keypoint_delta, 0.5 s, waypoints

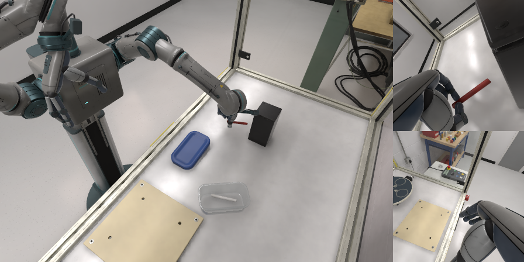R -259 408 440, 47 88 3, -57 33 -75, 93, tips 15 -10 122, 21 103 119, 4 105 123, -13 105 119, -28 101 98. L 150 745 709, -2 100 -6, -8 -6 -99, 0, tips 18 -37 104, 19 -57 104, 7 -33 73, -8 -29 66, -17 -31 58. Camera 1715, 1 75 66, 100 -2 0

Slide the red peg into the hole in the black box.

R500500501 L526460562449456402458478403t500497498i500504498m500500500r499500498l501500501
